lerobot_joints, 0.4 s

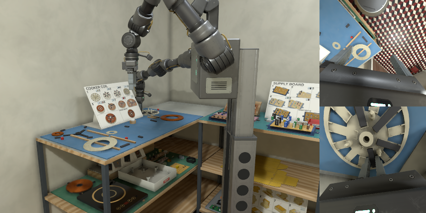R joints 77 51 -129 26 -56 37 87, 477 -723 865, 0 -1 -100, 14 99 -1, 16. L joints 145 6 -139 119 -31 33 -165, 441 116 1170, 0 0 -100, 0 100 0, 110. Torso joints 810. Base. Camera 303 1316 1312, 1 -98 -20, -100 -1 -1
{"right_j1.pos": 77.3, "right_j2.pos": 50.9, "right_j3.pos": -128.5, "right_j4.pos": 25.8, "right_j5.pos": -55.9, "right_j6.pos": 37.1, "right_j7.pos": 87.4, "right_grip.pos": 15, "left_j1.pos": 145.2, "left_j2.pos": 5.9, "left_j3.pos": -138.7, "left_j4.pos": 118.6, "left_j5.pos": -31.5, "left_j6.pos": 32.5, "left_j7.pos": -164.5, "left_grip.pos": 100, "t1.pos": 810.4, "forward.pos": 0.0, "left.pos": 0.0, "turn_left.pos": 0.0}

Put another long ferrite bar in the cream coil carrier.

{"right_j1.pos": 79.6, "right_j2.pos": 52.6, "right_j3.pos": -126.7, "right_j4.pos": 29.1, "right_j5.pos": -58.3, "right_j6.pos": 33.8, "right_j7.pos": 86.3, "right_grip.pos": 17, "left_j1.pos": 143.6, "left_j2.pos": 7.2, "left_j3.pos": -138.5, "left_j4.pos": 119.2, "left_j5.pos": -33.1, "left_j6.pos": 30.8, "left_j7.pos": -163.7, "left_grip.pos": 100, "t1.pos": 810.8, "forward.pos": 0.0, "left.pos": 0.0, "turn_left.pos": 0.0}
